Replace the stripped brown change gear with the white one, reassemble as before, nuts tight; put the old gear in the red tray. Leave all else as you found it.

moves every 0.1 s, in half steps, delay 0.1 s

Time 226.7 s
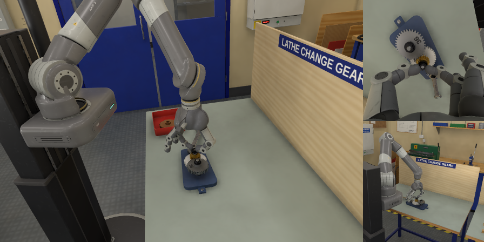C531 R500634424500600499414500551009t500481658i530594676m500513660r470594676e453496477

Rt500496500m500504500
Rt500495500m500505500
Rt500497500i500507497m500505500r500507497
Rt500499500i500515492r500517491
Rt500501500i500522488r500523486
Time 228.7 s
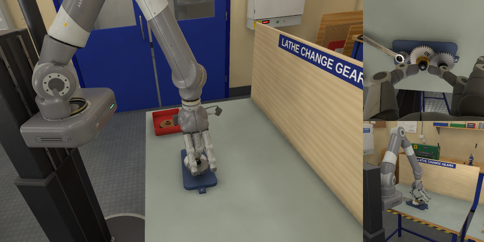C531 R501634423500600499540499408019t500478658i530625657m500520660r470625657e454480441

R501500502502386499500
R500500500502386499500
R500498500500386500500
R501498502500388500500
R499500502500388500500
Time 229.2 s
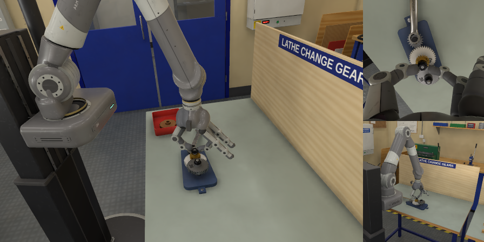C531 R501634424501600500600499497019t500478658i530625657m500520660r470625657e454478428

R498502501500386500500
R500500500501386502500
R499500502499386502500
R499500502500386500500
R498500501500386500500
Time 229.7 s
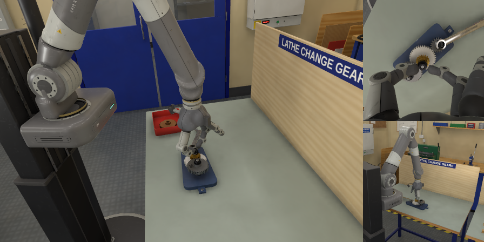C531 R501634424500600500547500588019t500478658i530625657m500520660r470625657e454478418

R498500499500386500500
R498500499500386500500
R498500499500386500500t500504500m500495500e499504467
R498500499500386500500t500505500
R500500500500394500500t500505500m500495500
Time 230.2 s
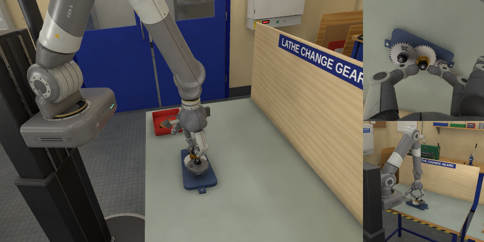C531 R500634424500600500440500580016t500479658i530625657m500518660r470625657e454479408

R499500498500436500500t500499500m500495500
R500500500500480500500m500495500
Rt500500499m500498499
Rt500503498i500498502m500496497r500498502
Ri500495504r500495504
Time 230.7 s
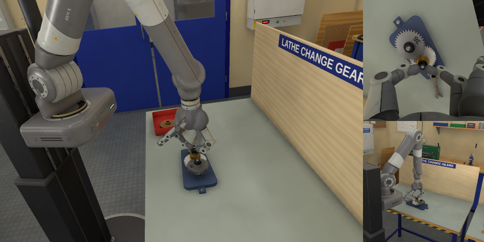C531 R500634424500600500414500551010t500480658i530625657m500513660r470625657e454480405

Rt500504498i500493506m500495497r500493506
R499500498500508500500i500493506m500494497r500493506
R500500500500550500500t500504498i500492506m500493497r500492506
R500500500500594500500t500505498i500492506m500492496r500492506
R502500499500614500500i500493505r500493505
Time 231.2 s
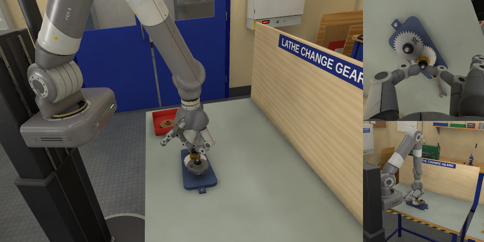C531 R500634424500600500430500572010t500481658i530615665m500514660r470615665e454479408

R502500499500616500500i500492505r500492505
R502500499500616500500i500493504r500492505
R502500499502616499500i500494504r500493504
R502500499502614499500i500494504r500493504
R500502500500614500500i500494503
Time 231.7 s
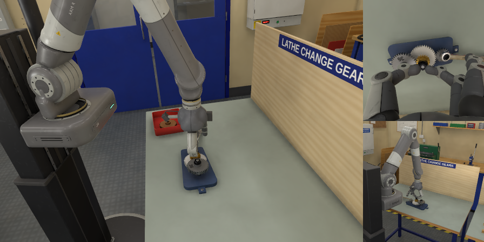C531 R501634424500600500535500594009t500481658i530605672m500514660r470604672e454478418

R500502500500614500500i500498501r500495502
R500500500500614500500e502500545
R500502500500614500500i500498501r500497501
R500502500500614500500i500498501r500496502
R500502500500614500500
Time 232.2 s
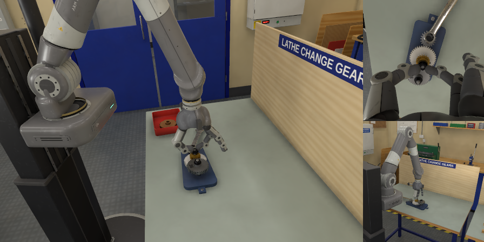C531 R501634423500600500600500509009t500481658i530601674m500514660r470598675e455478429

R500502500500614500500i500498501
R500502500500616500500
R500502500500616500500
R500502500498614501500
R500502500498614501500
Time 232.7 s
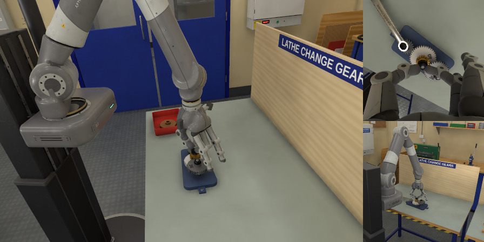C531 R501634423500600500551500414009t500481658i530599675m500514660r470595676e455480441

R501502502500614500500
R501502502500614500500
R500502500500614500500
R499502502498614501500
R499502502498614501500
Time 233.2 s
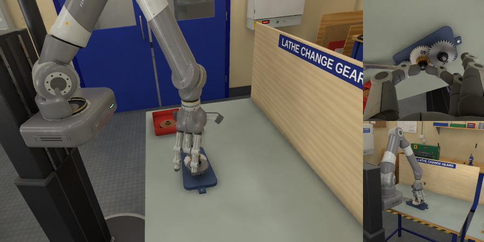C531 R500635423500600500445500417009t500481658i530599675m500514660r470595676e454484455

R501502502500614500500
R501502502500614500500
R501502502500614500500
R501502502500614500500
R501502502501606502500t500504498i500499500m500494497
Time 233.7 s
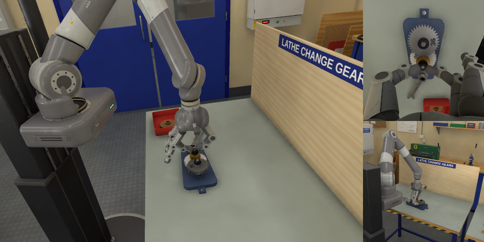C531 R500635424501600500401501513009t500481658i530598675m500514660r470595676e454492472

R501502502501566502500t500501499m500498499
Rt500499500i500501500m500501500
Rt500497500i500501500m500502500
Rt500496500m500504500
R498500499t500496500m500505500
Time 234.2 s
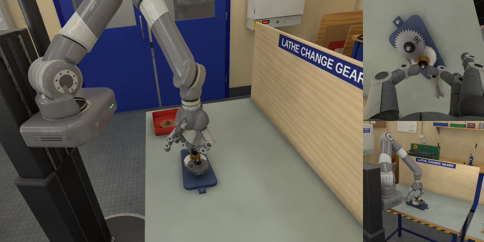C531 R501635424500600500414500551012t500480658i530599675m500515660r470595676e454496476

R498500499500500500500i500510494r500512494
Rt500499500i500514491r500519490
R500500500500492500500i500515490r500519489
R499500498500450500500i500515490r500514490
R499500496500406500500i500513490
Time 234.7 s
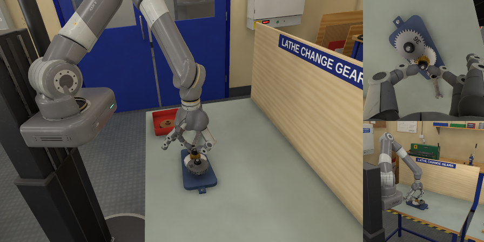C531 R500635424500600500410500544019t500477658i530612667m500520660r470613667e454494474

R499500496500388500500i500510492r500507495
R499500498500384500500r500506495
R500500500500384500500
R502498499500386500500r500507494
R501498498500386500500i500501499
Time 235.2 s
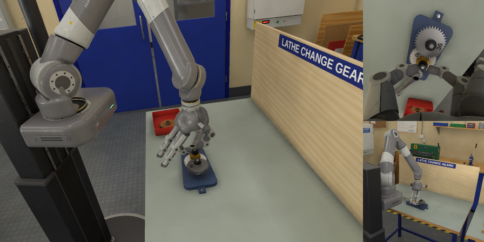C531 R500635423500600500420500441019t500477658i530624658m500520660r470619662e454485457

R501500498500386500500
R502500499500386500500
R502500499500386500500
R500500500500386500500
R502498499501386502500
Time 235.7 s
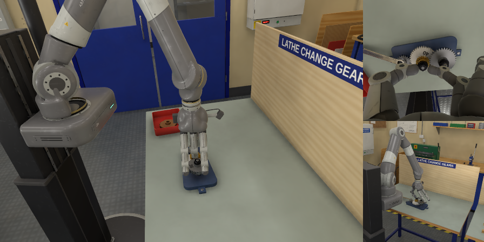C531 R501635423500600500519500402019t500477658i530625657m500520660r470625657e455480443

R502500499501386502500
R501500502500388500500
R501500502500388500500
R501500502500386500500
R501500502500386500500
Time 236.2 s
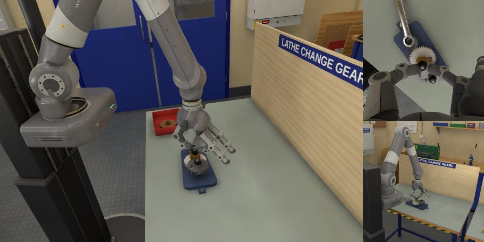C531 R501635424500600499597500474019t500477658i530625657m500520660r470625657e455478431

R500498500501386502500
R498498501501386502500
R499500502500386500500
R499500502500388500500
R498500501501388502500
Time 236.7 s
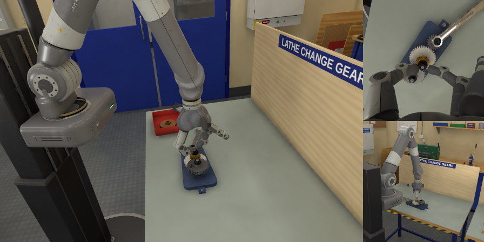C531 R501635424500600500565500576019t500477658i530625657m500520660r470625657e455478420

R498500499501386502500e499504467
R498500499500386500500
R498500501500386500500
R498500501500386500500t500505500m500496500
R499500498500386500500m500495500
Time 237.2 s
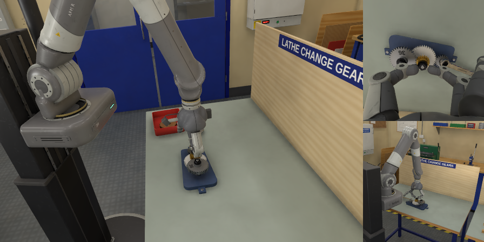C531 R501635424500600500460500592019t500477658i530625657m500520660r470625657e454479410

R499502498500394500500t500505500m500495500
R498500499500436500500t500504500m500495500
Rt500499500m500495500
R500500500t500500499i500499501m500498499
Rt500502497i500495504m500496497r500497502
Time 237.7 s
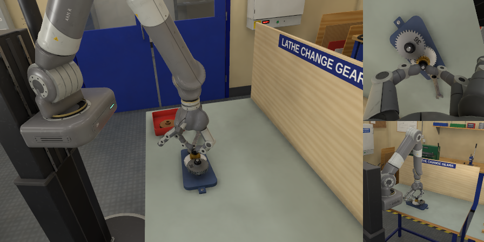C531 R500635424500600500414501551010t500481659i530625657m500514661r470625657e454480405

R502502499500508500500i500493506r500495505
R502500501500550500500t500504498i500492506m500495497r500494505
R502500501500594500500i500492506m500494498r500492506
R502500501500612500500t500505498i500492506m500493497r500492506
R502500501502616499500i500492505m500492497r500492506
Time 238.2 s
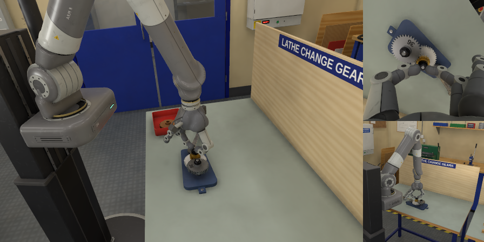C531 R500635424500600500448500585010t500481658i530615664m500514660r470616664e454479410

R502500501502616499500i500492505r500492505
R502500501500614500500i500492505m500492496r500492505
R502502501500614500500i500492505r500492505
R502502499500614500500i500492505r500492505
R502500499500614500500i500491504r500492505e502500545
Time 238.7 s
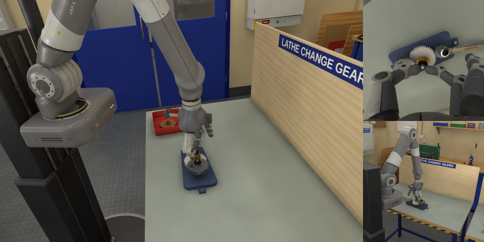C531 R501635424500600500555500584009t500481658i530603672m500514660r470605671e455478420

R502500499500614500500
R502502499500614500500t500506497i500495502r500497501
R500502500500614500500
R500502500500614500500
R500502500500614500500r500497501
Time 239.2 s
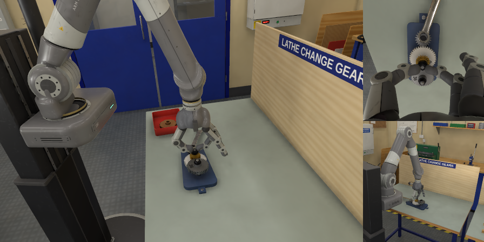C531 R501635423500600500599500487009t500481658i530595676m500514660r470598675e455479431

R500502500500614500500
R500502500500616500500
R500502500498614501500
R498502501498614501500
R498502501500614500500
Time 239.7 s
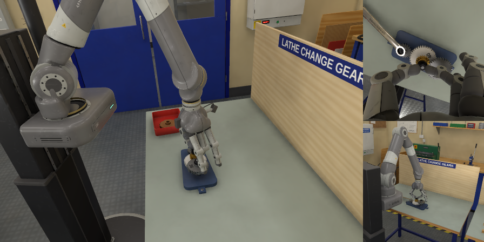C531 R501635423500600500531500405009t500481658i530595676m500514660r470595676e455481443

R498502501500614500500
R498502501500614500500
R499502502500614500500
R499502502501616502500e500528566
R499502502501614502500
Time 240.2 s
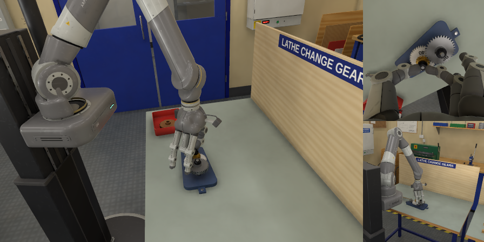C531 R500635423501600500428501431009t500481658i530595676m500514660r470595676e454486458

R499502502498614501500
R499502502498614501500
R499502502500614500500
R499502502500606500500t500504498m500494497
R501502502501566502500t500501499m500498499
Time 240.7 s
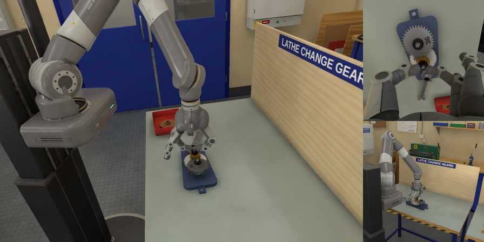C531 R500635424501600500406501534009t500482658i530595676m500514660r470595676e453496476

Rt500499500m500501500
Rt500498500m500502500
R498502499500498500500t500496500m500504500
R498500499t500496500m500505500
Ri500513493r500513493
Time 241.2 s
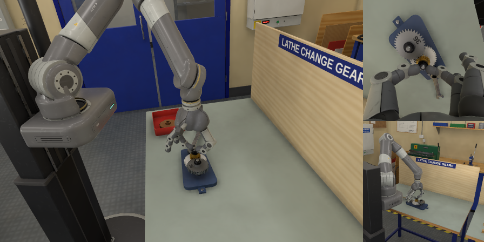C531 R500635424500600500414500551014t500479658i530595676m500517660r470595676e454497477

Rt500499500i500520489r500520489
R500500500500492500500r500522486
R499500498500450500500i500515490r500516489
R499500498500406500500i500512491r500511491
R499500496500388500500i500509492r500507494
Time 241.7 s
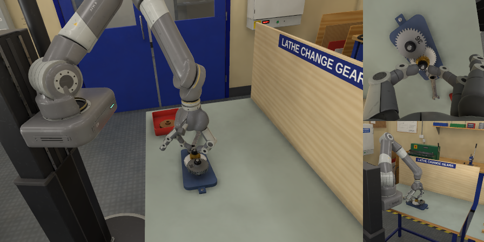C531 R500635424500600500403500526019t500478658i530616664m500520660r470619662e454493471

R499500498500386500500i500506495r500504496
R502500499500386500500
R501498498500384500500r500502499
R501498498500384500500
R502500499500386500500
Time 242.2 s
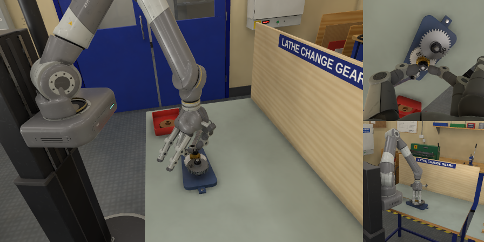C531 R501635423500600500435500424019t500478658i530625657m500520660r470625657e455484455

R502500499500386500500
R502500499500386500500
R500500500501386502500
R500498500501386502500
R502498499500386500500
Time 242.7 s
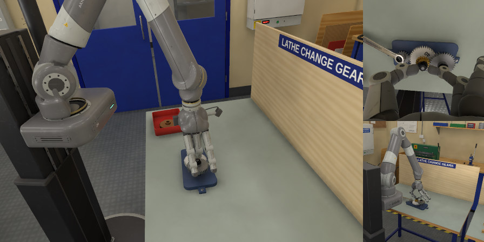C531 R501635423500600500540500408019t500478658i530625657m500520660r470625657e455480441

R502500501500386500500
R501500502500388500500
R501500502501388502500
R500500500501386502500
R500500500500386500500
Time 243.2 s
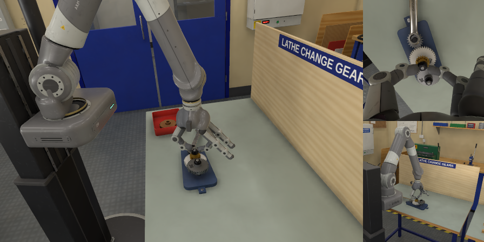C531 R501635424500600499600500497019t500478658i530625657m500520660r470625657e455479429

R499500502500386500500
R499500502501386502500
R498500501501388502500
R498500501500388500500
R498500501500386500500
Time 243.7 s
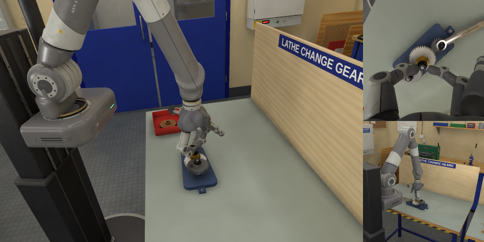C531 R501635424500600499547500588019t500478658i530625657m500520660r470625657e455479418

R498500501500386500500
R498500499501386502500
R498500499501386502500t500504500m500496500
R499500498500386500500t500505500m500495500
R498500499500394500500t500505500m500495500e498506469
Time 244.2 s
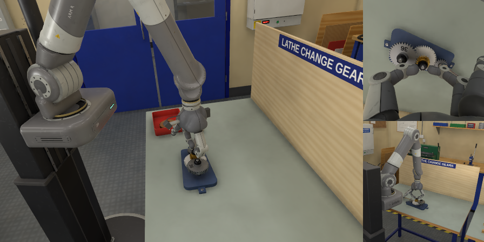C531 R501635424500600500441500581016t500479658i530625657m500518660r470625657e455480407

R498500499500436500500t500504500m500495500
R500500500500480500500t500499500m500495500
R501500502t500500499m500499499
Rt500502498i500498502m500496497r500498502
R502502499500508500500i500495505r500495504
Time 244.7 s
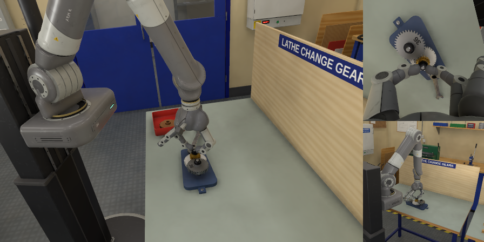C531 R500635424500600500414500551010t500481658i530625657m500514660r470625657e454480405

R500500500500548500500t500504498i500493506m500495497r500493506
R500500500500592500500i500492506m500494497r500492506
R501500502500610500500t500505498i500492506m500493497r500492506
R502500501500614500500i500492506m500492497r500492506
R502500501502614499500i500492505r500492505
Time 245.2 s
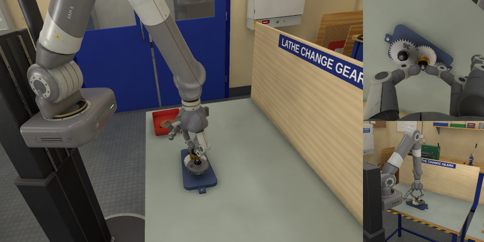C531 R501635424500600500467500594009t500481658i530615665m500514660r470615665e455479412

R502500499500612500500t500505497i500492505r500492505
R502502499500612500500i500492505r500492505
R502502499500612500500i500492505r500492505
R502500499500612500500i500492504r500492505
R500500500500612500500e502500545
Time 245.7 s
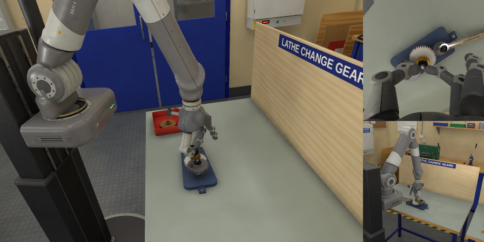C531 R501635424500600500569500572009t500481658i530603673m500514660r470603672e455479422

R500502500499612498500
R500502500500610500500i500496502r500498501
R500500500500612500500
R500500500498612501500
R500502500500612500500
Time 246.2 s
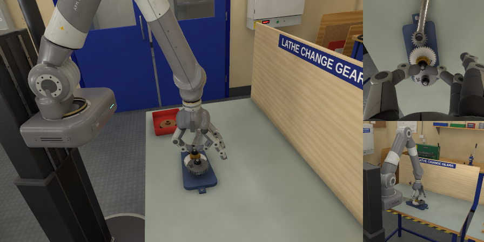C531 R501635423500600500596500471009t500481658i530596676m500514660r470598675e455479434

R500502500500612500500
R498502501500610500500
R498502501500610500500
R498502501500612500500
R498502501498612501500
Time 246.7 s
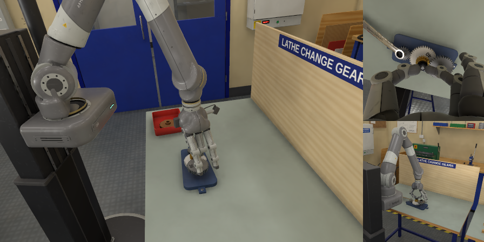C531 R501635423500600500518500402009t500481658i530595676m500514660r470598675e455481445

R499502502498612501500
R499502502500612500500
R499502502500612500500
R499502502500612500500
R499502502500612500500
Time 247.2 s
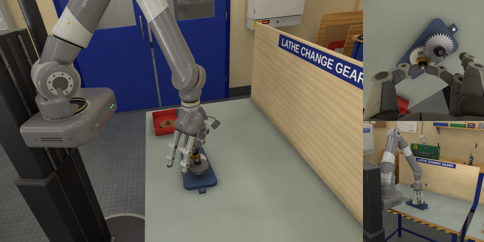C531 R500635423500600500421500439009t500481658i530595676m500514660r470598675e454486460

R499502502501612502500
R499502502501612502500
R501502502500604500500
R501502502500562500500
R498502501500520500500
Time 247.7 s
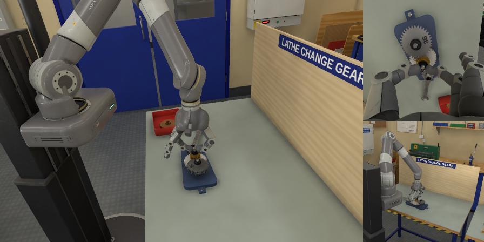C531 R500635424500600500406500535011t500481658i530595676m500515661r470598675e454495474

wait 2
Rt500504498m500493496r500499500
Rt500501499m500498499
Rt500499500m500501500r500501500
Rt500498500m500502500r500501500
Rt500496500m500504500
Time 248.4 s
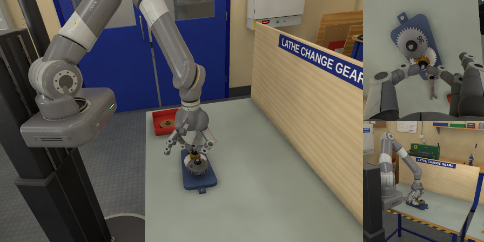C531 R500635424500600500408500539012t500480658i530595676m500515660r470598675e454495474

Rt500495500m500505500
Rt500497500i500514492m500506500r500512492
Ri500517491m500504500r500515491
Ri500517490r500516490
Ri500516489r500516489
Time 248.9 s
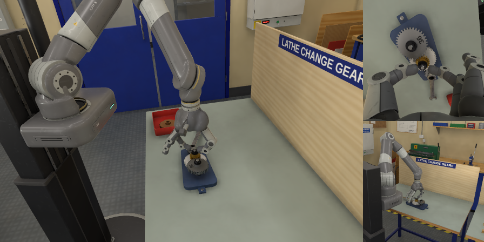C531 R500635424500600500408500539022t500476658i530608670m500522661r470610669e454495474

Ri500512491r500511491
Ri500510491r500509493
Ri500506495
hold
Ri500505496r500501499
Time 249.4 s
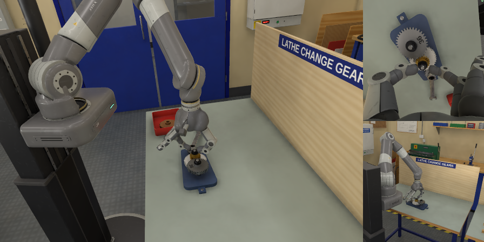C531 R500635424500600500408500538023t500476658i530622660m500522661r470624658e454495474

R500496500i500502498r500501499
R500478500i500501499
R500458500i500501499
R500454500
R499462498
